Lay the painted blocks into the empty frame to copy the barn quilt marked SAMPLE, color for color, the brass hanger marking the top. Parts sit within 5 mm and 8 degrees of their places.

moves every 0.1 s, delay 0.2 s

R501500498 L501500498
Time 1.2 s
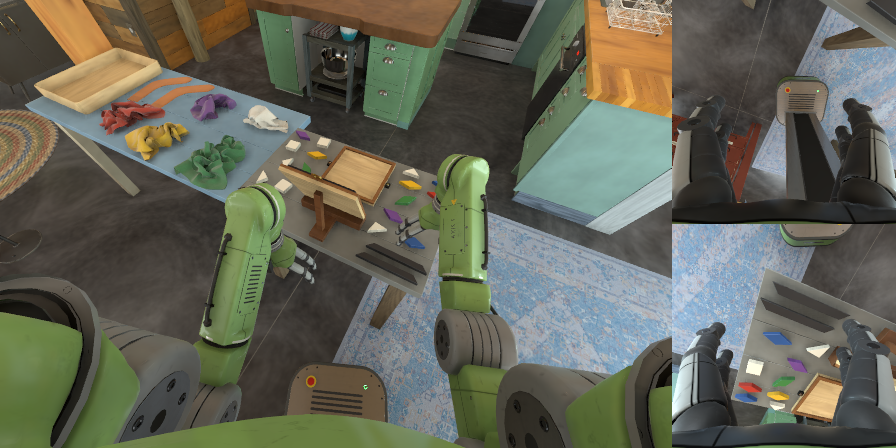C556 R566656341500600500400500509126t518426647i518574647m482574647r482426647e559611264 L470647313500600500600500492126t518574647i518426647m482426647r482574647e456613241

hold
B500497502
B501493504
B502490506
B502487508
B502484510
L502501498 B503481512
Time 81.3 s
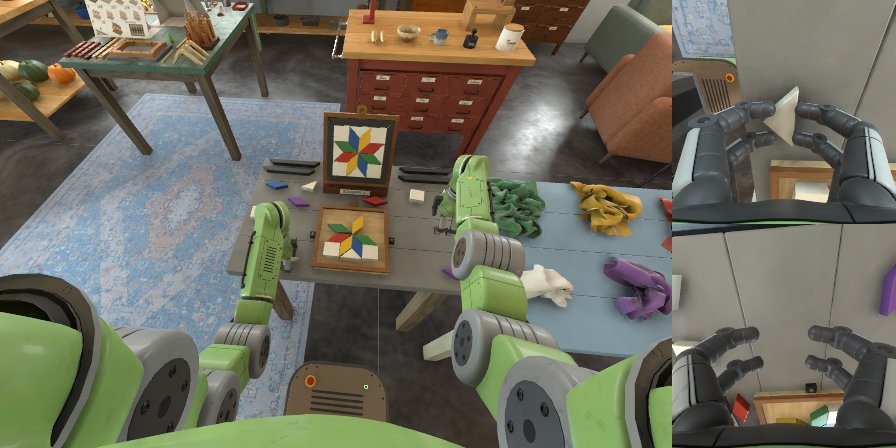C556 R592684375500600500487500401048t519468631i518532631m482531630r482468630e571606302 L461697345500600500507500600018t518517631i518483631m482484631r482517631e456640268

L500499499
L500491499i500510495
L500483500500499500500
L504479503500494500500
L511480508500486500500
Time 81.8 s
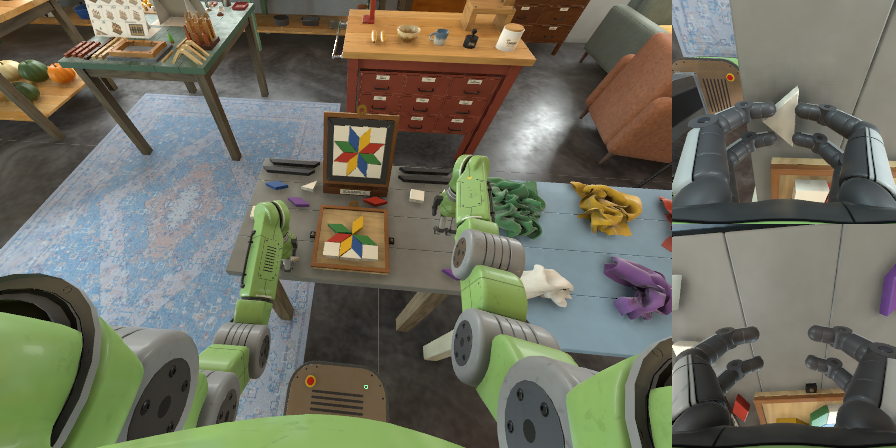C556 R592684375500600500487500401048t519468631i518532631m482531630r482468630e571606302 L461695345500600500507500600018t518518631i518484631m482485631r482517631e456640268

L522485516500471501500
L532490523500458500500
L537494527500452500500
L537497528500451500500
L537499527500451500500
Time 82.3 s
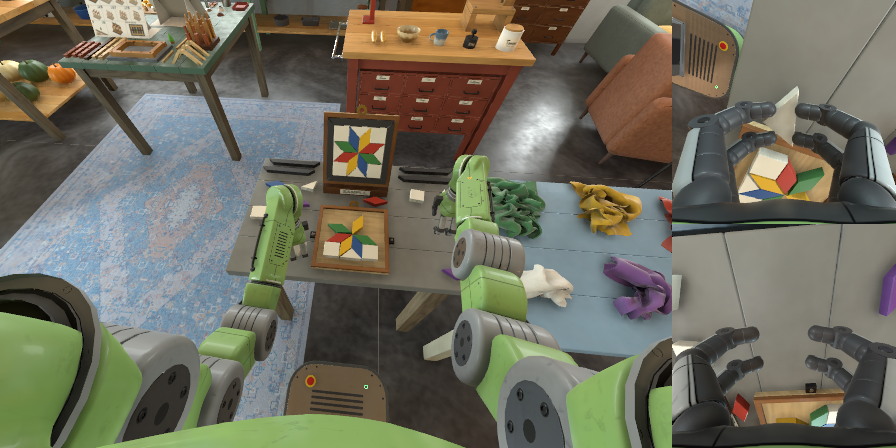C556 R592684375500600500487500401048t519468631i518532631m482531630r482468630e571606302 L472688353500600500461500592018t518518631i518484631m482485631r482517631e458637276

L536500526501452499500
L533501524501455499500
R499498498 L529502521501460500500
L520501514501471500500
L512500508501483499500
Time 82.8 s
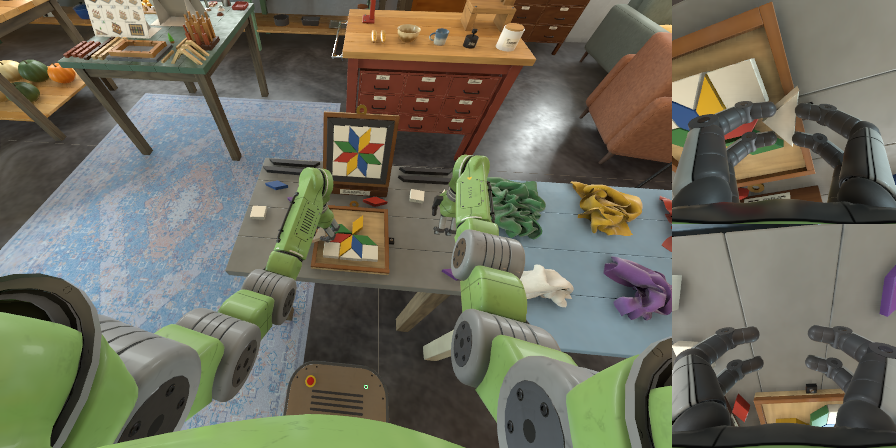C556 R592684375500600500487500401048t519468631i518532631m482531630r482468630e571606302 L490688367499600499405500532018t518518631i518484631m482485631r482517631e467631292

L505500503501492499500
L501500501501497499500
L499500499
hold
hold
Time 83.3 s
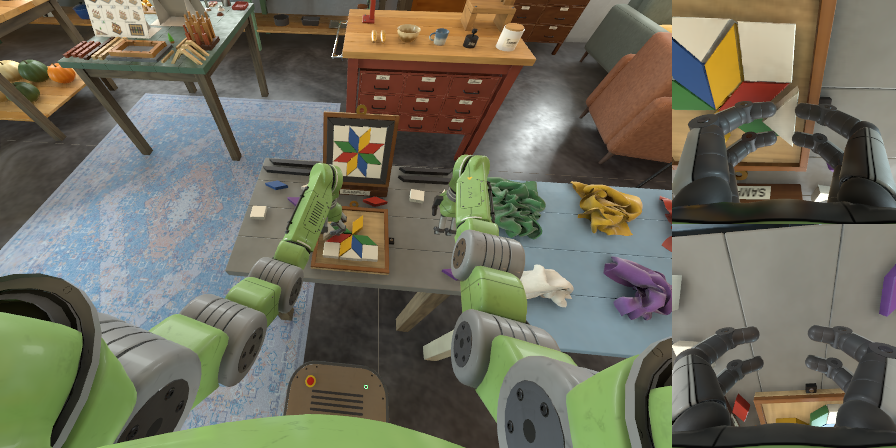C556 R592684375500600500487500401048t519468631i518532631m482531630r482468630e571606301 L495689371500600500400500509018t518518631i518484631m482485631r482517631e470628297

hold
hold
L499499498
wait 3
L500503499500499500500
L501507499
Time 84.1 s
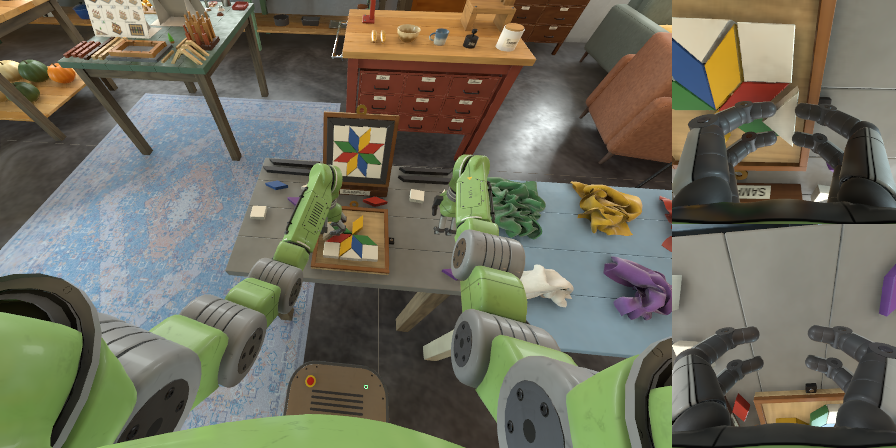C556 R592684375500600500487500401048t519468631i518532631m482531630r482468630e571606301 L495689371500600500400500509018t518518631i518484631m482485631r482517631e470628297

L501508499500499500500
L501506499
L501505499
L502504499
L502502499
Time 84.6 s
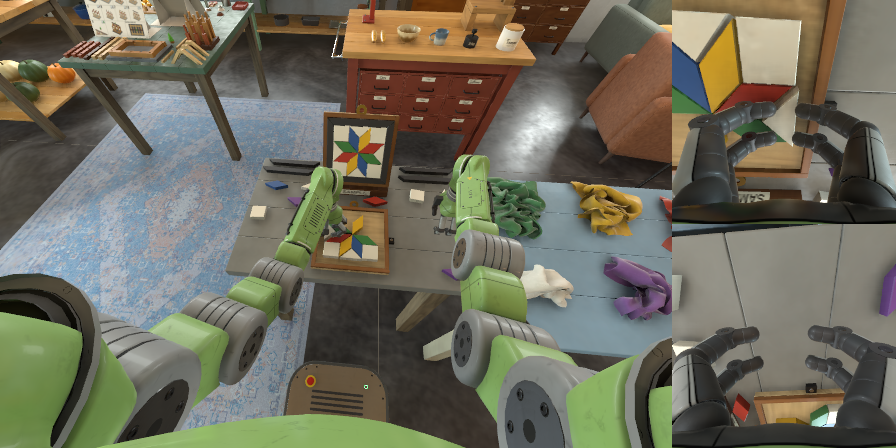C556 R592684375500600500487500401048t519468631i518532631m482531630r482468630e571606301 L496692371500600500400500508018t518518631i518484631m482485631r482517631e471628297

L501501499
hold
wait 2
Lt500497498i500505498m500505498r500495498
L499498498t500501500i500501500m500501500r500499500
L500495498i500499500m500499500r500501500
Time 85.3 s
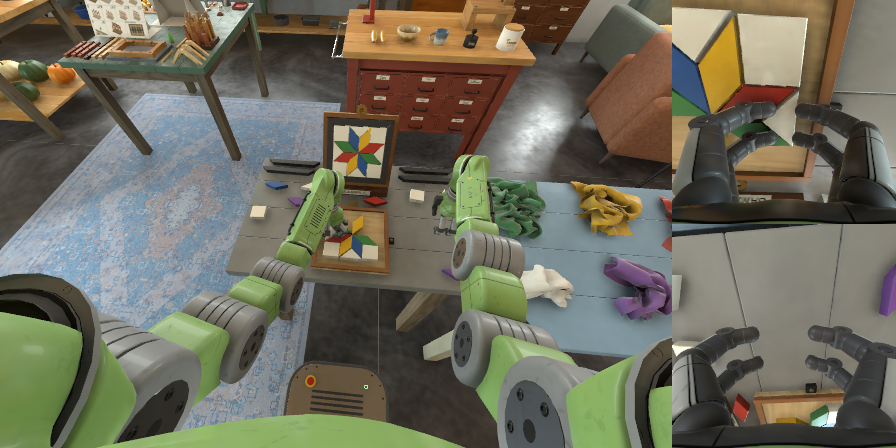C556 R592684375500600500487500401048t519468631i518532631m482531630r482468630e571606301 L497693371500600500400500508018t518518631i518484631m482485631r482517631e471628297

L499491498t500502500i500498500m500498500r500502500
L494481493500500499500t500503500i500497500m500497500r500503500
L487473485500500498500t500506500i500492500m500492500r500507500
L476475472500500495500t500511500i500488500m500487500r500511500
L466482459499501493500i500488499m500488499r500510499
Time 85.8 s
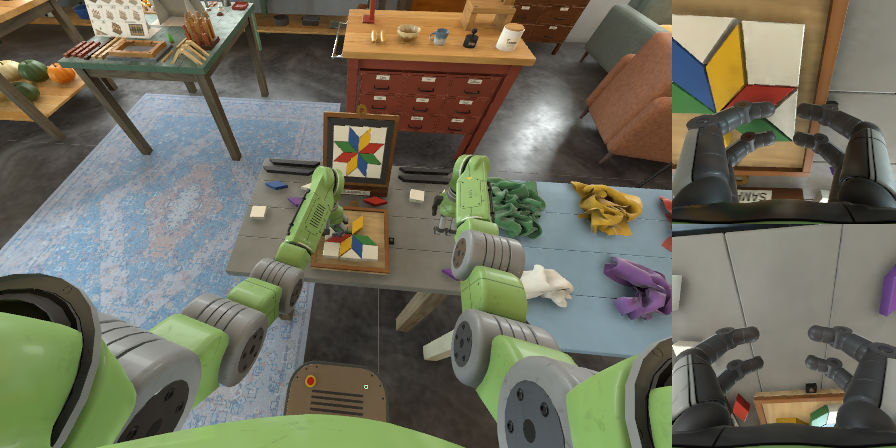C556 R592684375500600500487500401048t519468631i518532631m482531630r482468630e570606301 L496690369500600500400501508022t518520631i518483631m482483631r482519631e470629296

L461491452498501492500
L461497453498501492500
L463501456498500492500
L468501462498500493500
L478501472498501495500
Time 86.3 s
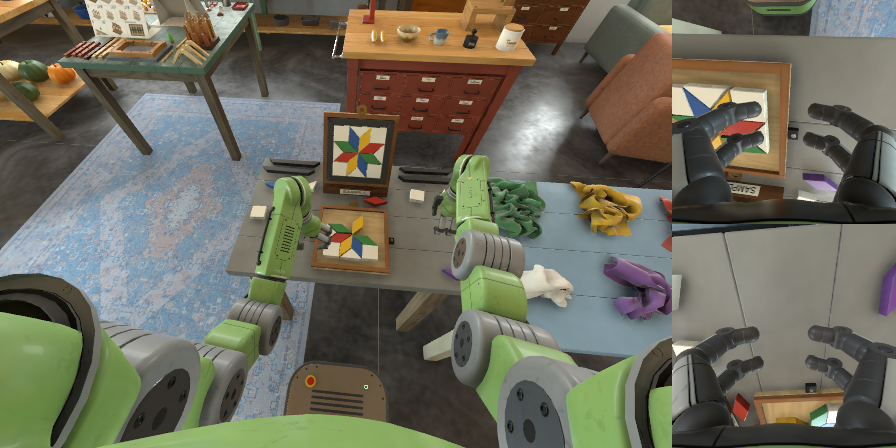C556 R592684375500600500487500401048t519468631i518532631m482531630r482468630e571606302 L481681351513599500401513509046t518531631i518469630m482470630r482530630e459638277

L487500483
L493500492499500499500
hold
L498500498
hold
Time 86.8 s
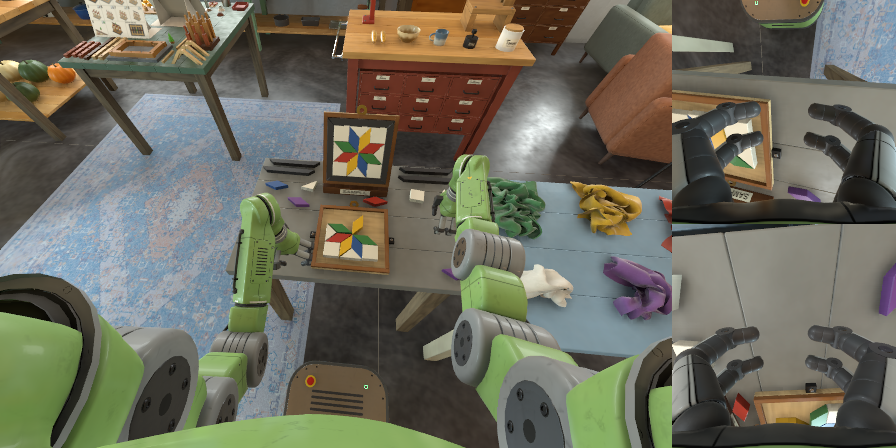C556 R592684375500600500487500401048t519468631i518532631m482531630r482468630e571606302 L471681338521598499403521509047t518531631i518469630m482469630r482531630e455641265

hold
L500500499
hold
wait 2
B503500500
B510500500
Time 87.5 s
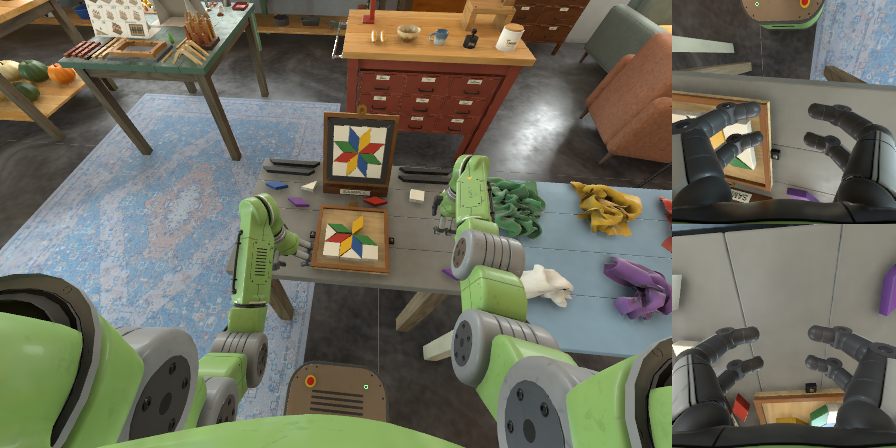C556 R592684375500600500487500401048t519468631i518532631m482531630r482468630e571606302 L470682338521598498403521509047t518531631i518469630m482469630r482531630e455641264

B519500500
B527500500
B535500500
B541500500
B546500500
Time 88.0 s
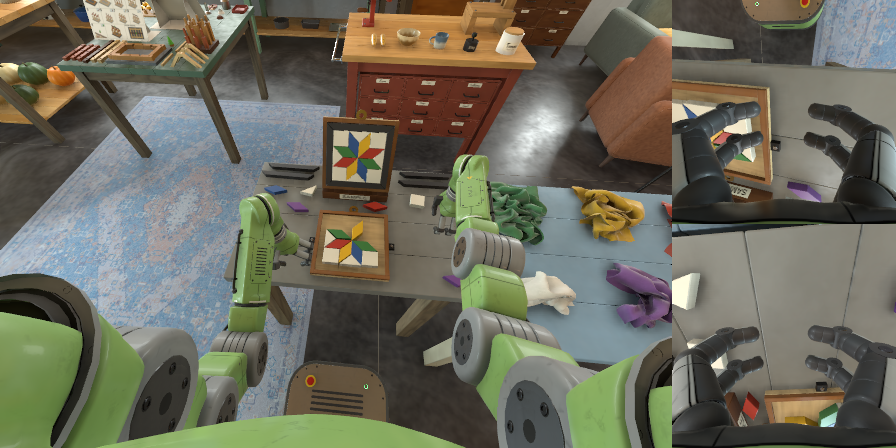C556 R592684376500600500487500401048t519468631i518532631m482531630r482468630e571606302 L470682339521598498403521509047t518531631i518469630m482469630r482531630e455641265

B549500500
B552500500
B554500500
B555500500
B555500500
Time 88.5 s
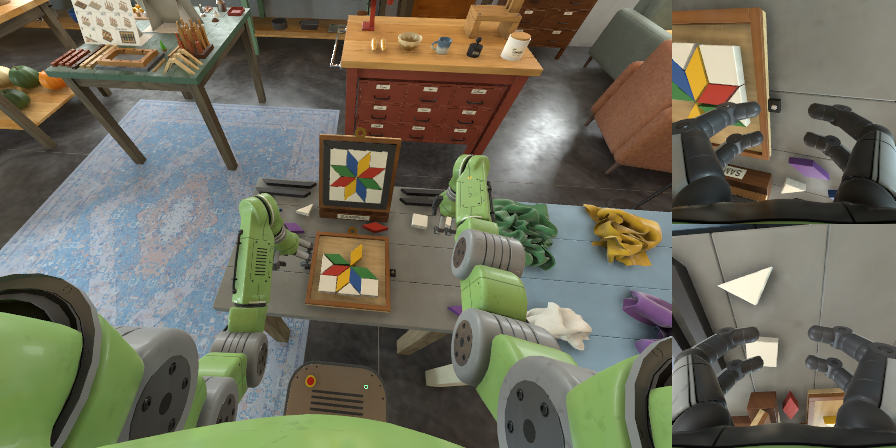C556 R592684375500600500487500401048t519468631i518532631m482531630r482468630e571606299 L470682338521598498403521509047t518531631i518469630m482469630r482531630e455641262

B553500500
B549500500
B545500500
B539500499
B533500499
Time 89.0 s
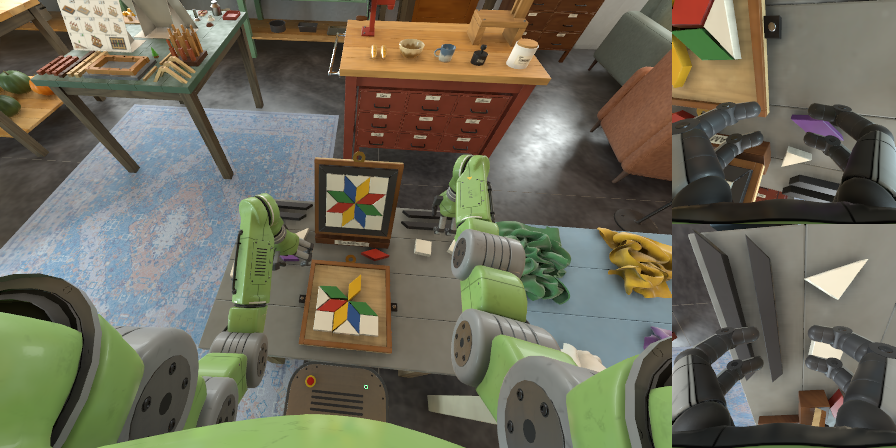C556 R592685374500600499487499401048t519468631i518532631m482531630r482468630e570606298 L470682337521598498403521509047t518531631i518469630m482469630r482531630e454641261

B526500500
B519500501
B510500500
hold
hold
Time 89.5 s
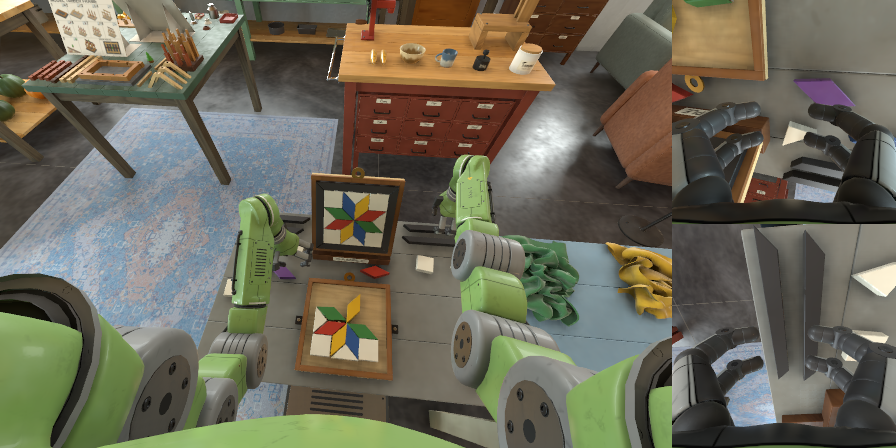C556 R592684374500600500487500401048t519468631i518532631m482531630r482468630e571606300 L470682337521598498403521509047t518531631i518469630m482469630r482531630e455641262

hold
hold
hold
hold
hold
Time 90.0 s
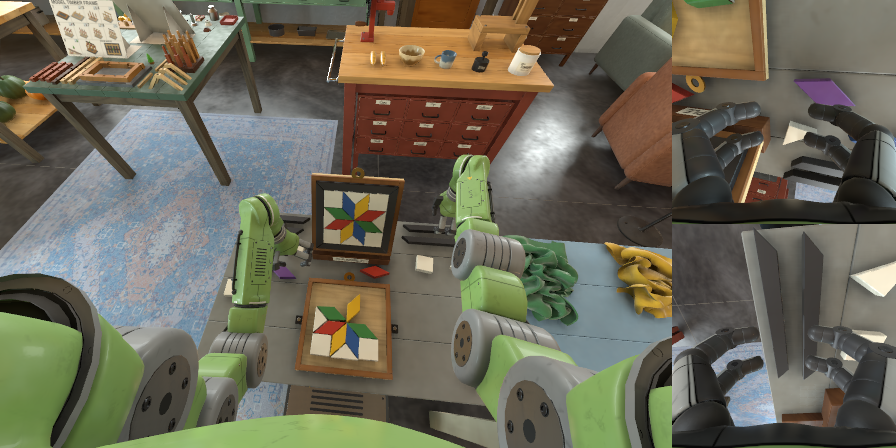C556 R592684375500600500487500401048t519468631i518532631m482531630r482468630e571606303 L470682338521598498403521509047t518531631i518469630m482469630r482531630e455641265

hold
hold
L507499497
L516501497
L532502497
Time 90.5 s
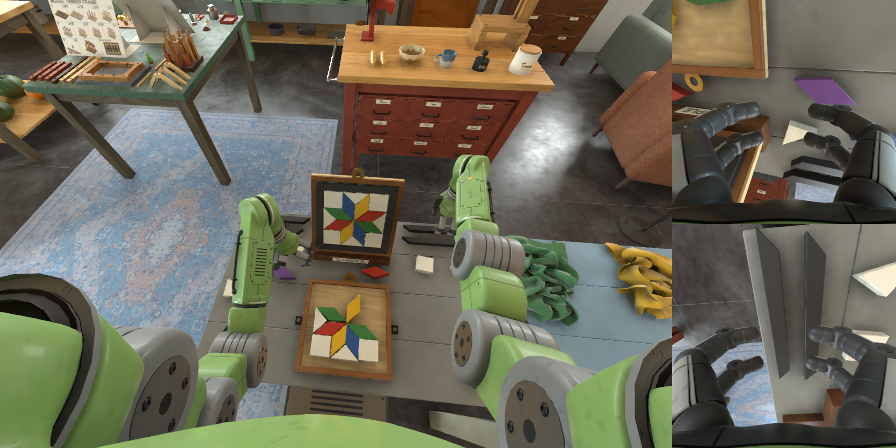C556 R592684375500600500487500401048t519468631i518532631m482531630r482468630e571606302 L470682338521598498403521509047t518531631i518469630m482469630r482531630e455641264

L545503496
L552503494
L553504493
L553503493
L553503493
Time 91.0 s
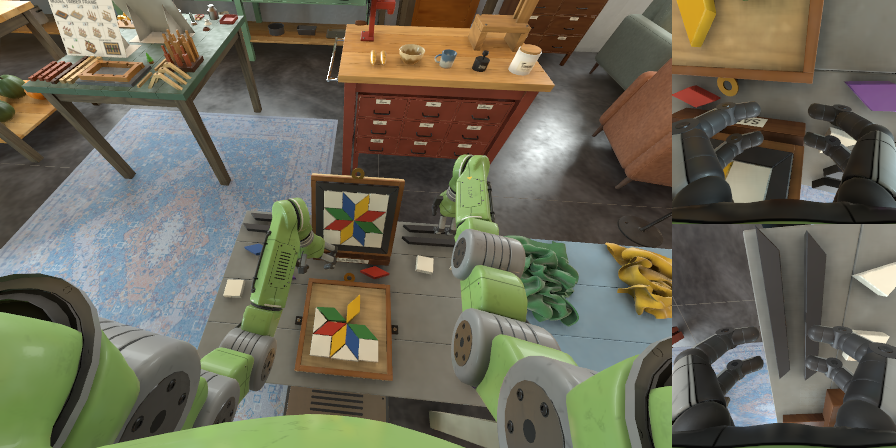C556 R592684375500600500487500401048t519468631i518532631m482531630r482468630e571606302 L491683336520598498402520509047t518531631i518469630m482469630r482531630e458642265

L553503493
L552503494
L548503494
L542502495
L530502496
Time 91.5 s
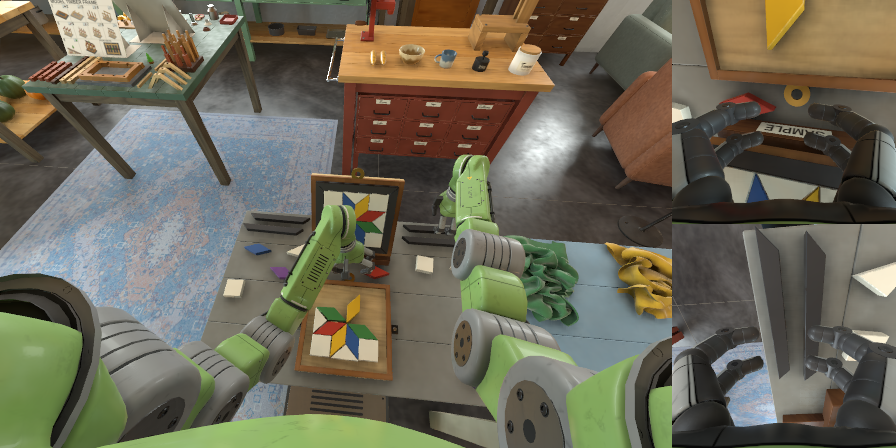C556 R592684375500600500487500401048t519468631i518532631m482531630r482468630e571606302 L518686333520598498402520509047t518531631i518469630m482469630r482531630e466641269

L518500497
L507500498
hold
L500499499
L500499499
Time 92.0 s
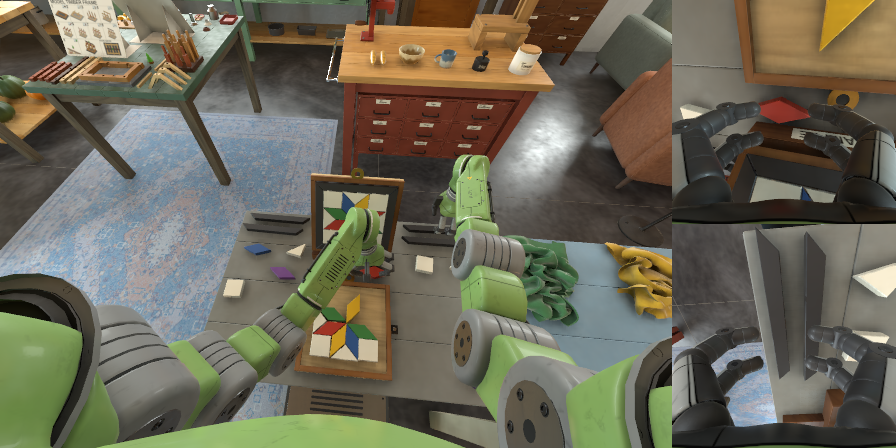C556 R592684375500600500487500401048t519468631i518532631m482531630r482468630e570606302 L530687332520598498402520509047t518531631i518469630m482469630r482531630e472639272

hold
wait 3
L498499500
hold
hold
hold
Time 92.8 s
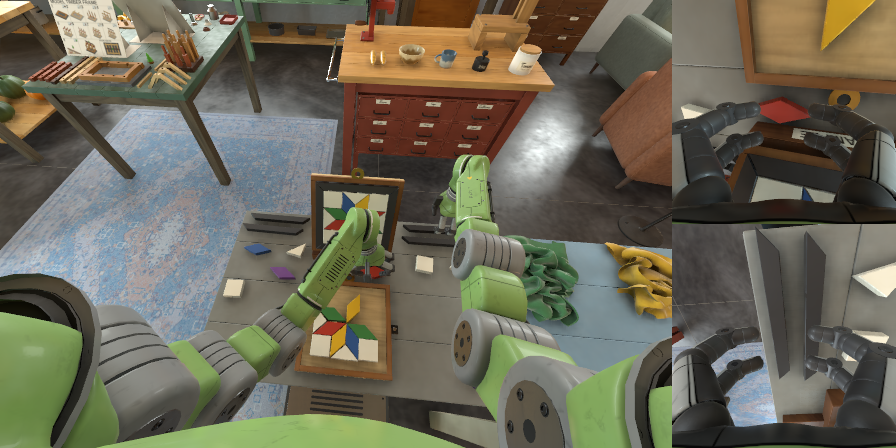C556 R592684375500600500487500401048t519468631i518532631m482531630r482468630e571606302 L530686332521598498403521509047t518531631i518469630m482469630r482531630e472640272

R501499492 L503511504
R505498483 L506522508
R511499468 L507524506
R516499455 L506518501
R517500448 L506510498
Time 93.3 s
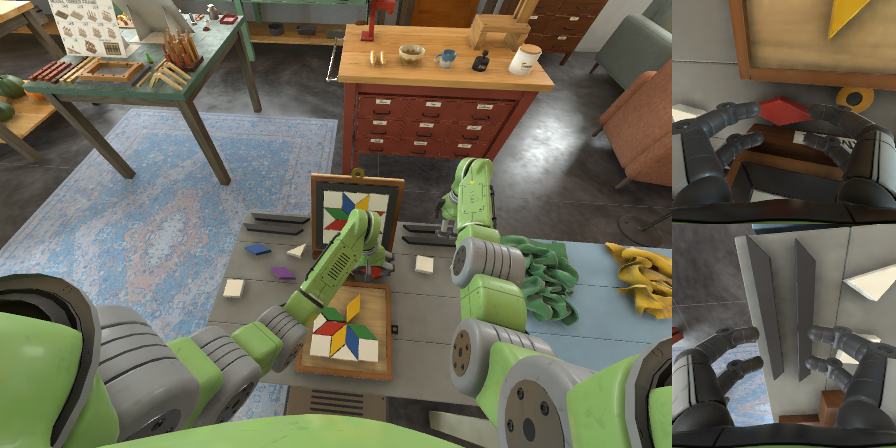C556 R594684370500600500487500401048t519468631i518532631m482531630r482468630e571608298 L532692334520598498403521509047t518531631i518469630m482469630r482531630e473639273

R517499447 L507504497
R517499448 L510501498
R518500449 L513500498
R517500453 L522499498
R514500459 L530499497
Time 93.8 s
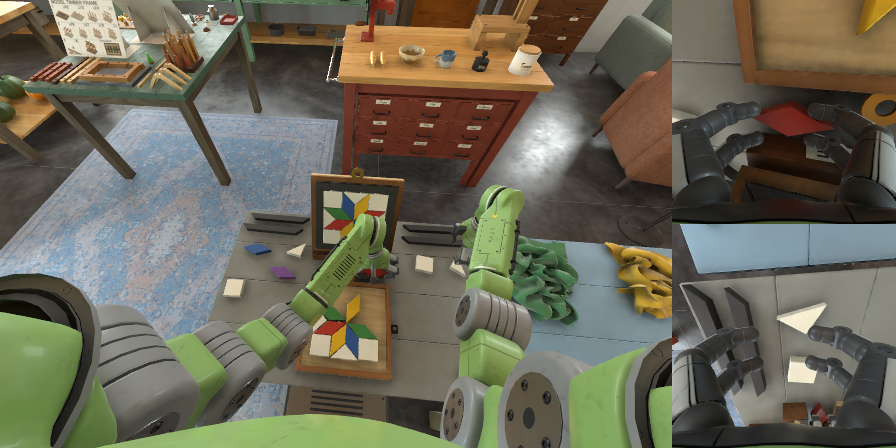C556 R603684345500600501487501401048t519468631i518532631m482531630r482468630e569617277 L536697335520598498403521509047t518531631i518469630m482469630r482531630e475639275

R510500470 L535499497
R506500481 L535499496
R503500490 L532499496
L527499496
L519499497
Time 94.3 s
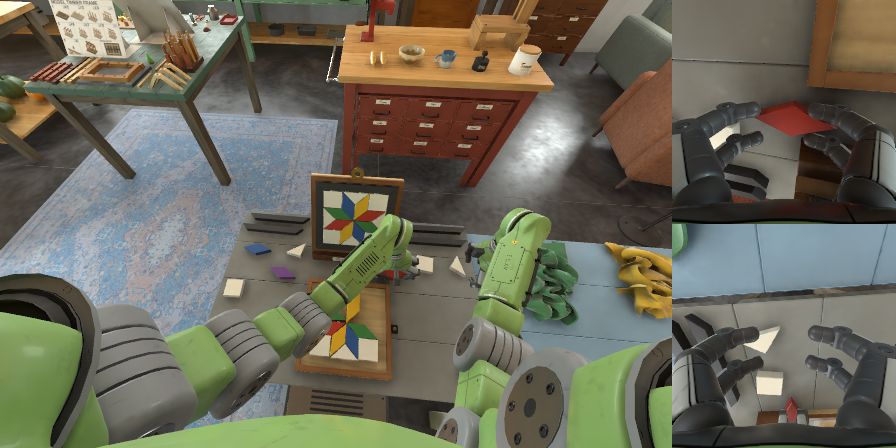C556 R609684329500600501487500401048t519468631i518532631m482531630r482468630e567619264 L553697333520598498402520509047t518531631i518469630m482469630r482531630e484634280

L510498498
L500492499
L491484500
L485476501
L483474500
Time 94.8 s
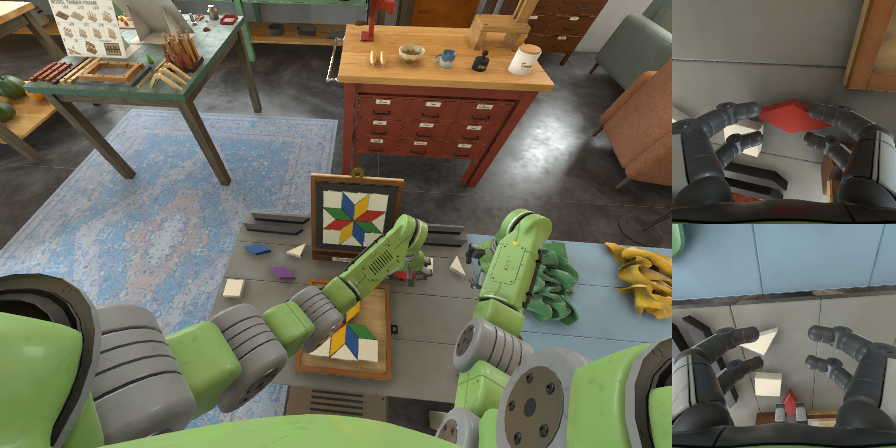C556 R609684329500600500487500401048t519468631i518532631m482531630r482468630e567619263 L559695333521598498403521509047t518531631i518469630m482469630r482531630e490631281

L488482500
hold
hold
hold
L499499499
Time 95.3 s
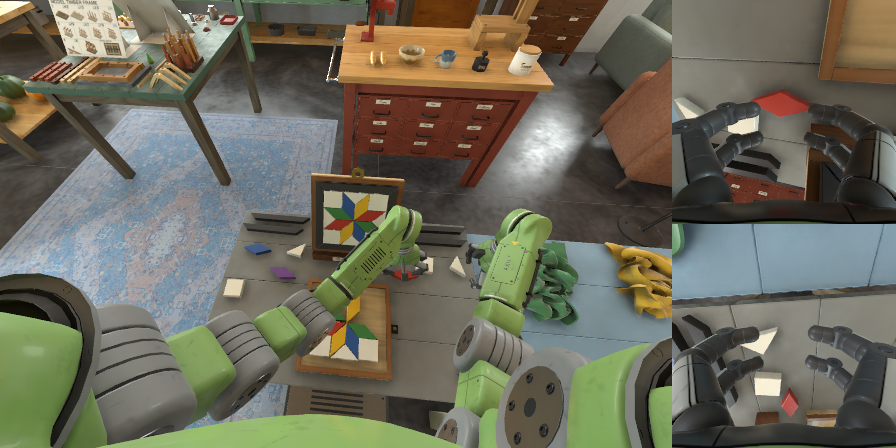C556 R609684329500600500487500401048t519468631i518532631m482531630r482468630e567619264 L555687333521598498403521509047t518531631i518469630m482469630r482531630e486633280

hold
R498498499
hold
hold
hold
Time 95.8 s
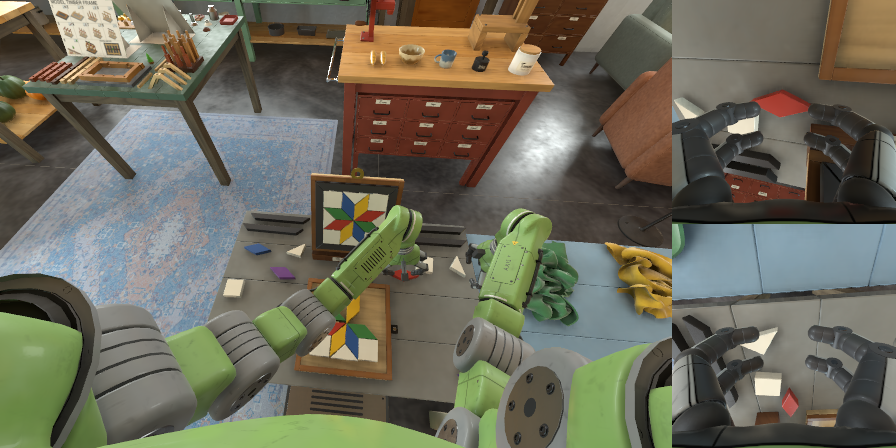C556 R609684329500600500487500401048t519468631i518532631m482531630r482468630e567619264 L554686333521598498403521509047t518531631i518469630m482469630r482531630e486632280

R496500500i500498500m500498500r500502500 L491499498500498500500
R491500500t500503500i500495499m500495499r500505499 L481499497499495501500
R484500500t500501500i500499499m500499500r500501500 L463500494498490502500
R478499500501499500500i500501500m500501501 L449500491498486502500
R475500500m500502501r500498501 L441501490497483503500
R474501501 L440500491497482504500
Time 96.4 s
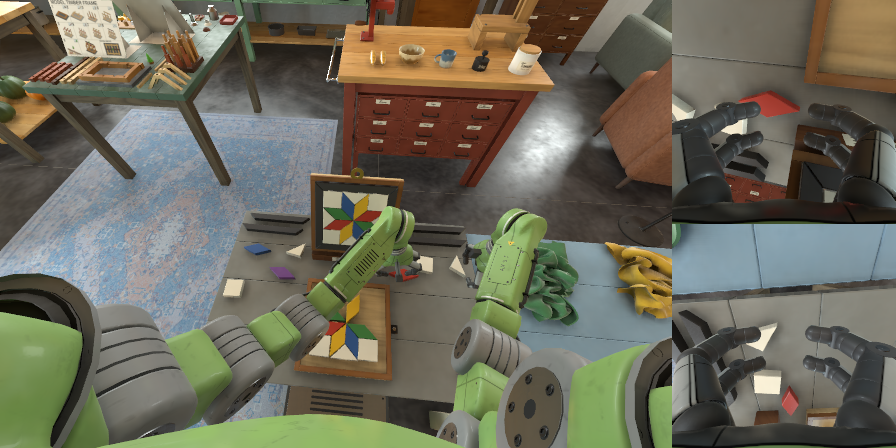C556 R606684329500600500487500401043t519470631i518529630m482529630r482471630e565620263 L546686332520598498402520501047t518531631i518469630m482469630r482531630e481635277

R476501502m500501500 L440500493497482504500
R477502501 L440501494497482504500
R476501501500499500500 L440502496497481504500
R475501501 L440501498497480504500
R476500501e494498497 L440501500497480504500e490502491
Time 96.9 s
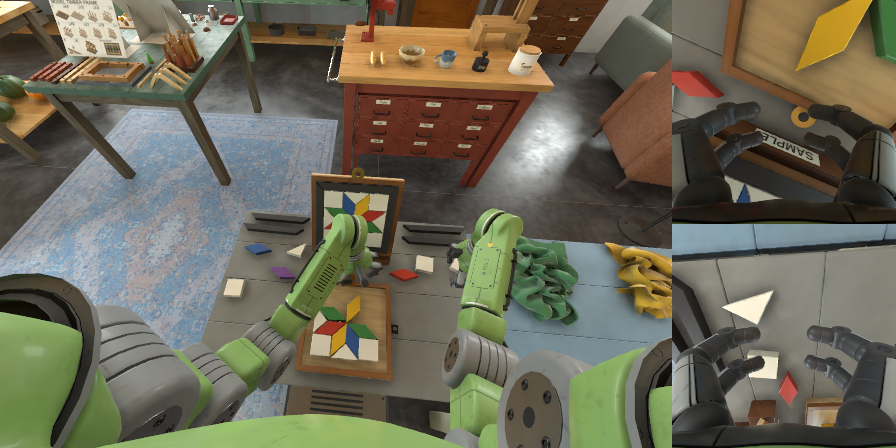C556 R594685330500600500488500401046t519469631i518531631m482531631r482470631e561621260 L516687328515599499406514470047t518531631i518469630m482469630r482531630e465642266

R476501501 L440501503498479504500
R476502501 L440501507498478504500
R475502501500499501500 L441501510498478504500
R476501501 L442501515498478504500
R476501501 L443501519499477504500
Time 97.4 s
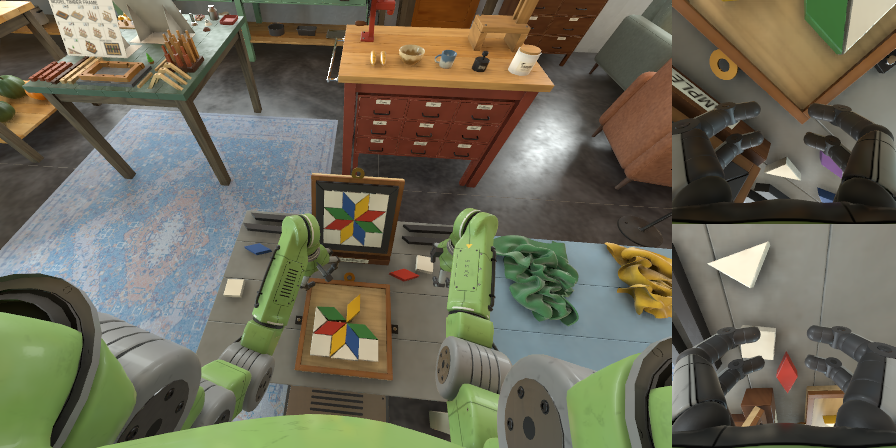C556 R582686331501600500489500401046t519469631i518531631m482531631r482470631e558621257 L486687329511599499423508437047t518531631i518469630m482469630r482531630e457643258

R476502501500499500500 L445500523499476504500
R476502501 L446500525499476504500
R477501501 L447500529499476504500
R477501500 L450500532500477504500
R478501500 L455500532500479504500
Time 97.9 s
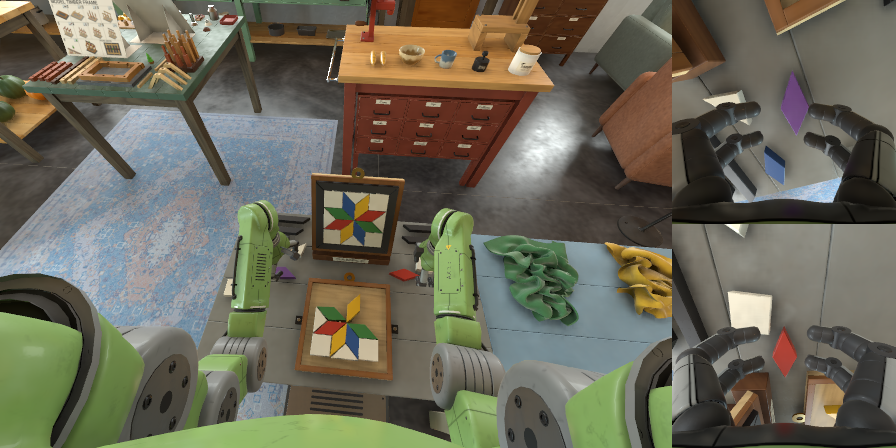C556 R569687332500600500490500400046t519469631i518531631m482531631r482470631e555622256 L457688339506600500455502411047t518531631i518469630m482469630r482531630e454643264

R481501500 L462499529500481503500
R487500500 L473499521501486502500
R492500500 L484499513501492502500
L492499506501496502500
R499499499
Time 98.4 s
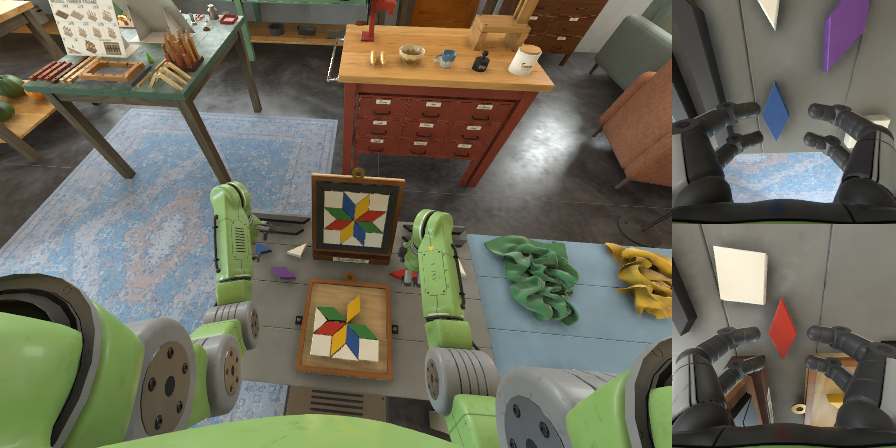C556 R559688332500600500490500400046t519469631i518531631m482531631r482470631e554623255 L436688354502600500488500401047t518531631i518469630m482469630r482531630e449639279

hold
hold
R500500499500499500500 L500499500
hold
hold
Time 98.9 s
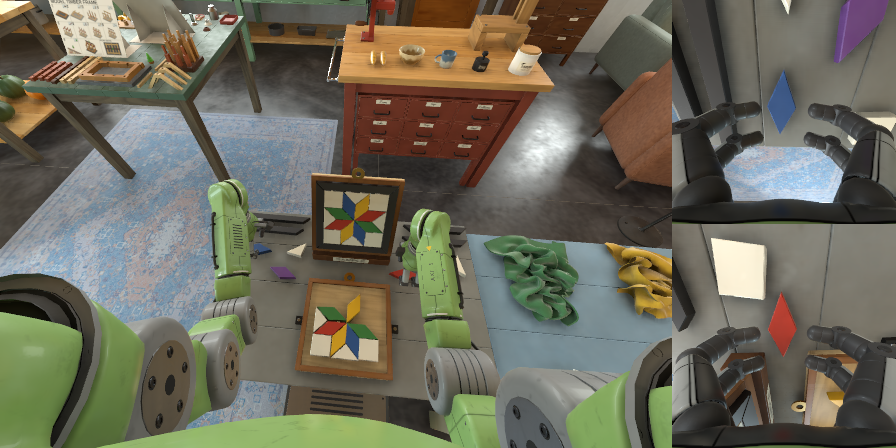C556 R558688332500600500490500400046t519469631i518531631m482531631r482470631e554623255 L433688356500600500492500400047t518531631i518469630m482469630r482531630e448638281

R501499499
hold
hold
R501500499 L501499499
R502500499 L502499499
hold
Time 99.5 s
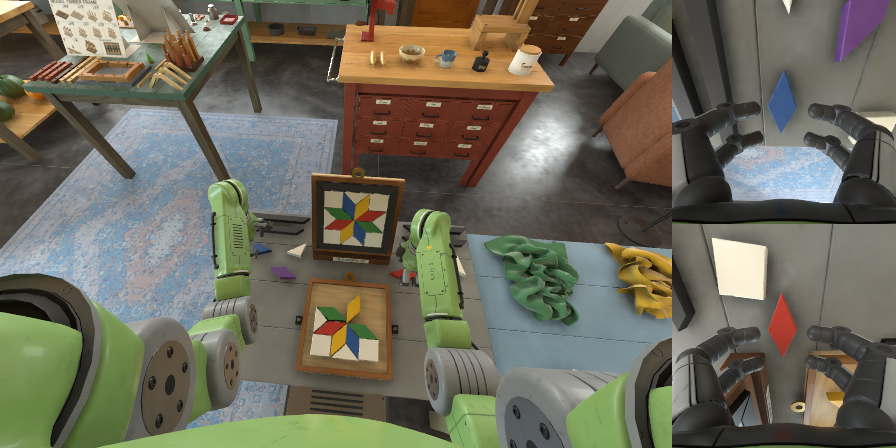C556 R558688332500600500491500400046t519469631i518531631m482531631r482470631e554623255 L433688356500600500492500400047t518531631i518469630m482469630r482531630e448638281

hold
hold
R501506500500501500500t500506500i500495500m500495500r500505500
R502514500
R503518500t500505500i500495500m500495500r500505500
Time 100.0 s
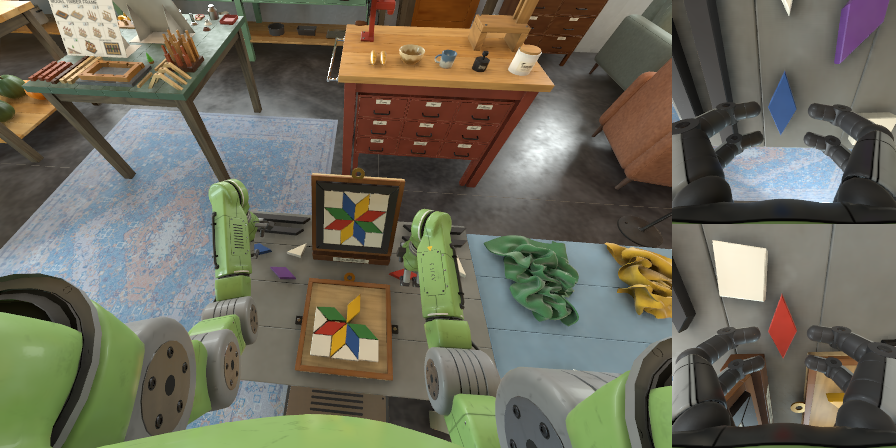C556 R558688332500600500491500400045t519469631i518531631m482531631r482470631e554623255 L434688356500600500492500400047t518531631i518469630m482469630r482531630e448638281

R503517500t500503500i500495500m500495500r500505500
R501513499i500495500m500495500r500505500
R500509498t500502500i500495500m500495500r500505500
R500504499t500502500i500495500m500495500r500505500
Rt500503500i500495500m500495500r500505500
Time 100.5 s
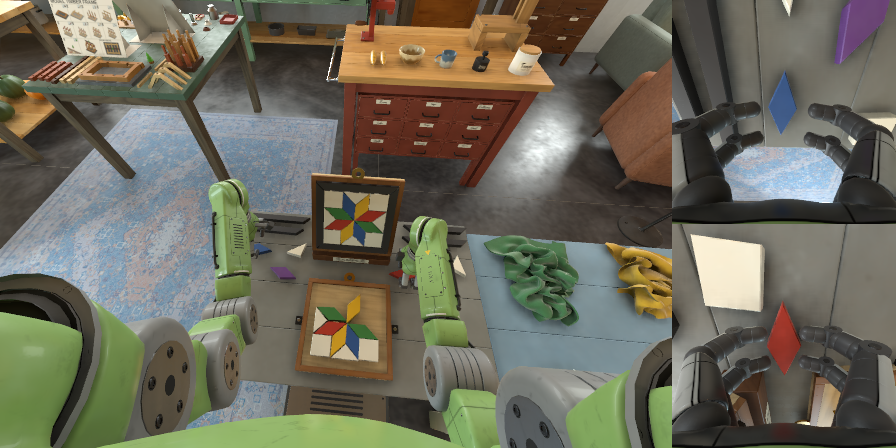C556 R559696333500600500491500400030t519476631i518523631m482523631r482478631e554626256 L434688356500600500492500400047t518531631i518469630m482469630r482531630e448638281

Rt500504500i500495500m500495500r500505500
Rt500504500i500499500m500500499r500500499
Rt500504499i500500499m500501499r500500499
Rt500501498i500496498m500496498r500504498
Rt500502498i500492497m500492497r500507497
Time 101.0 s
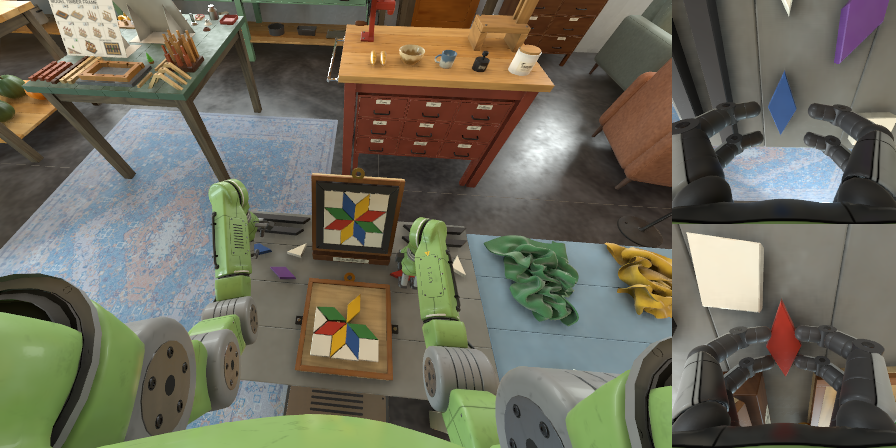C556 R559697333500600500490500400023t519480632i518519631m482520631r482481631e554626256 L434688356500600500492500400047t518531631i518469630m482469630r482531630e448638281

Rt500502498m500491497r500508497
R500498499
R501491499m500492497
R500483498
R497479493
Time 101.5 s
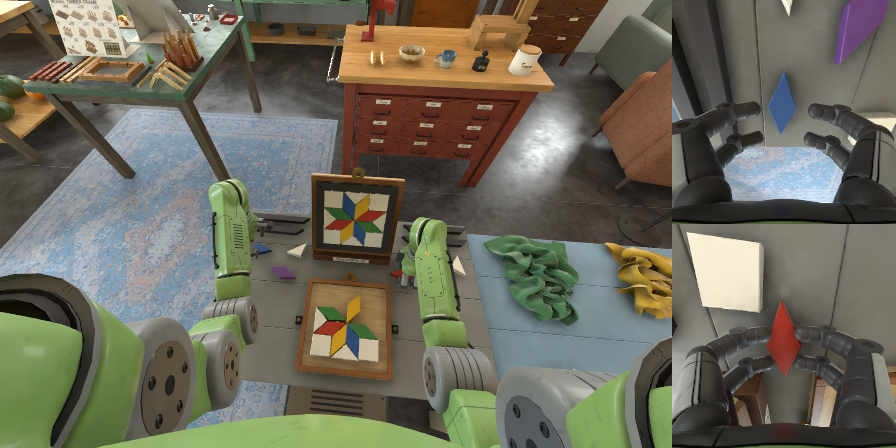C556 R559697333500600500491500400023t519480631i518519631m482519631r482480631e554626256 L434688356500600500492500400047t518531631i518469630m482469630r482531630e448638281

R491480485r500509496
R480485474500497500500t500504498i500492496m500492496r500510495
R470490464500493500500i500491496m500491496r500511495
R463495461500490500500t500505497m500490495r500512494
R461498462499488500500e502495469
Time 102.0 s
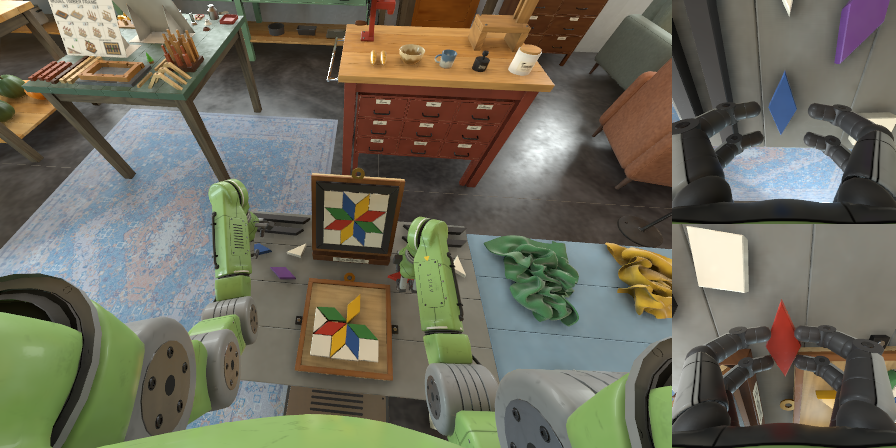C556 R554688325500600501493501400023t519480631i518518631m482519631r482480631e553624249 L434688356500600500492500400047t518531631i518469630m482469630r482531630e448638281

R460501463499486500500e505495474
R460502464499485501500e508500477
R462504466499485501500e510506482
R467504470499486501500e510510488 Le500503501
R477502479500490501500e508507493
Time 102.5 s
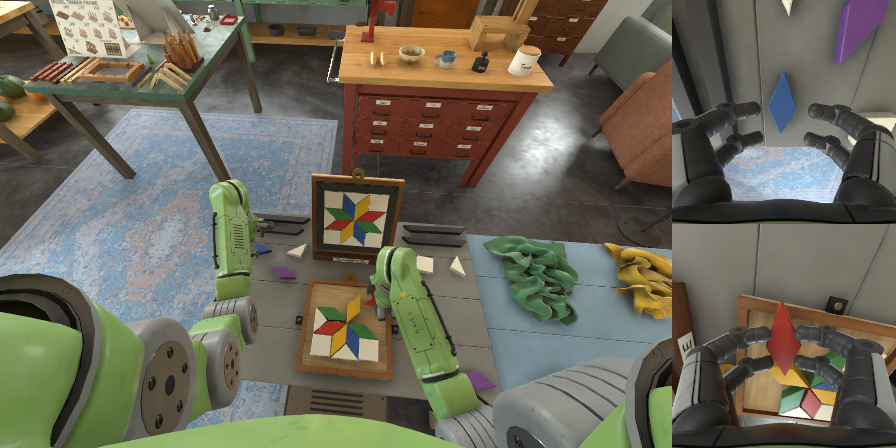C556 R533687306501600501516500401022t519480630i518518631m482519631r482480631e555623233 L434688356500600500492500400047t518531631i518469630m482469630r482531630e448638281

R486501487500494501500e505502497 L500499499
R493501493499497501500e502500500
Re500500501
R499500499
R500500499
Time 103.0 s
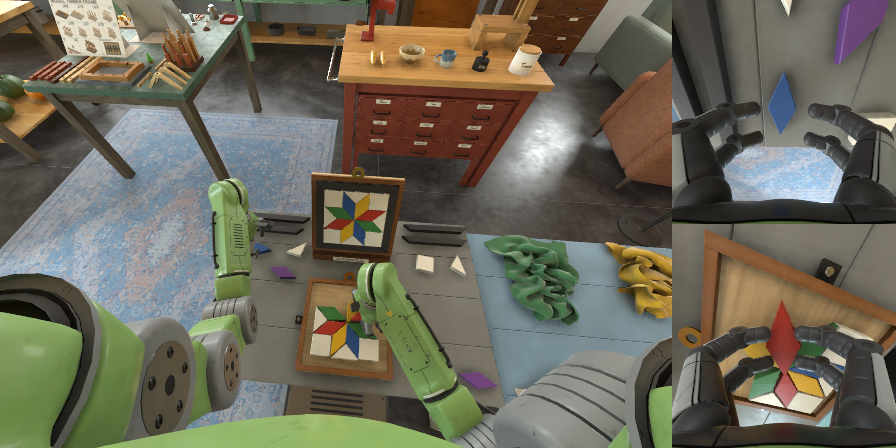C556 R524687298500600500529500404022t519480630i518518631m482519631r482480631e559624229 L434687356500600500492500400047t518531631i518469630m482469630r482531630e448638281

hold
hold
hold
R500503499 L500506500t500496500i500505500m500505500r500495500
R500507498 L500514501500501500500
R499509498 L501518501500502500500t500496500i500505500m500505500r500495500
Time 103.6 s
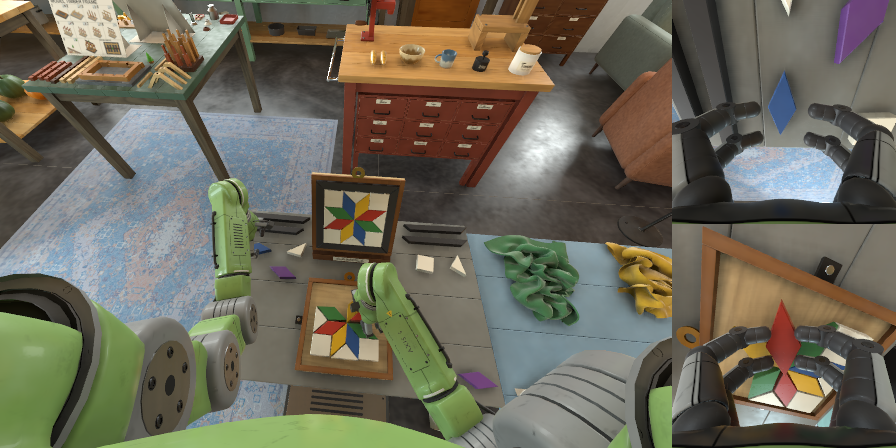C556 R524688298500600500529500404022t519480630i518518631m482519631r482480631e559624229 L434688356500600500492500400047t518531631i518469630m482469630r482531630e448638281

R498508498t500504498 L501517500t501495500i500505500m500505500r500495500
R497506498 L500513499i500505500m500505500r500495500
R497504498 L500508499i500505500m500505500r500495500
R497503498 L500503499t500498499i500505500m500505500r500496500
R497502498 Lt500497499i500505500m500505500r500496500
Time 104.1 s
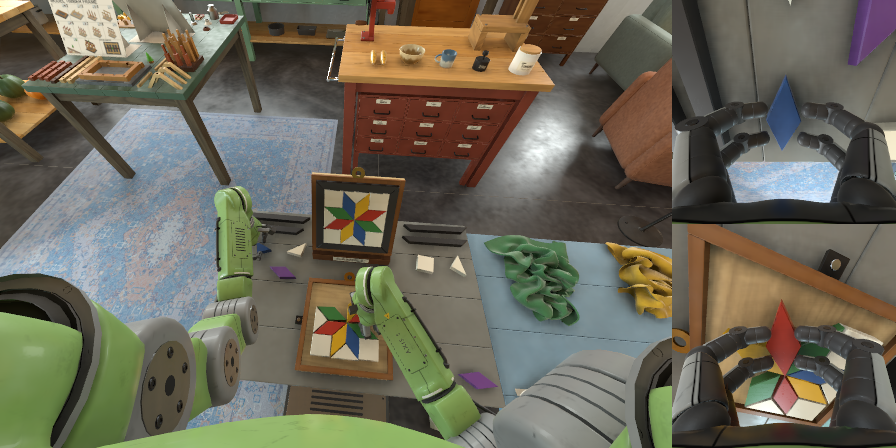C556 R523692298500600500529500404022t519480630i518518631m482519631r482480631e559626229 L434696356500600500490500401031t519524631i518477630m482477630r482523630e448639281

Lt500497500i500505500m500505500r500496500
R499500499 Lt500496500i500505500m500502500r500498500
Lt500496501i500499500m500499500r500500499
Rm500490496r500513493 Lt500500499i500503499m500503499r500497499
Lt500498498i500506497m500507497r500494498
Li500508497r500494498
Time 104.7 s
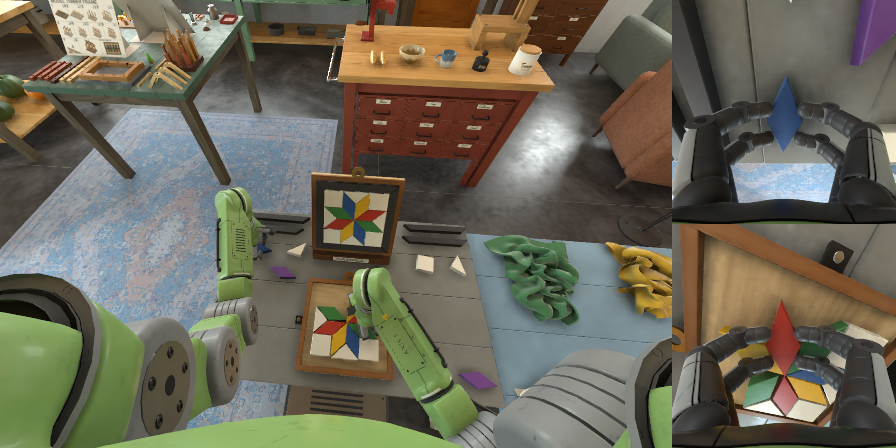C556 R522693297500600500529500404022t519480630i518518631m482519631r482480631e559626230 L434696357500600500490500401023t519520631i518481631m482481631r482520631e448639281

Rt500503499i500493497m500493497r500510495 L501498499r500493497
Rt500501500i500497499m500497499r500503499 L501491499i500506497
R500499499t500499500i500501500m500501500r500499500 L501483499500501500500t500497498
R500495499t500498500 L505479496500503500500i500507497
R502492500500501500500t500497500i500503500m500503500r500497500 L513480490500506500500m500507497r500492496
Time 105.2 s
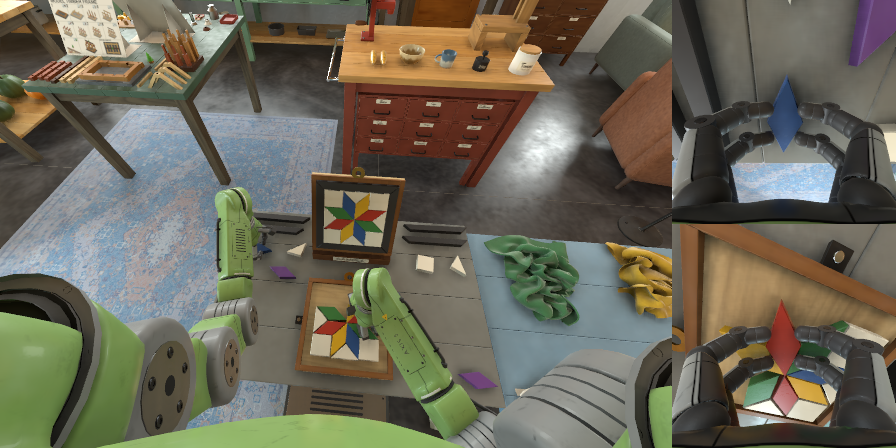C556 R522693297500600500529500404022t519480631i518519631m482519631r482480631e559626230 L434695356500600500490500401023t519521630i518482631m482482631r482520631e449639281

R508490504500505500500t500494500i500507500m500507500r500494500 L525484482500511500500t499496498i500507496r500491496
R516490509500511500500t500493500i500509499m500509499r500492499 L535489476499516500500i500508496m500508496
R529491519500520500500 L541495472499518500500t500495498i500509496m500509496r500490496
R542494528500528500500 L542498471499519500500
R550497533500532500500m500501500 L542500471499520500500r500490495
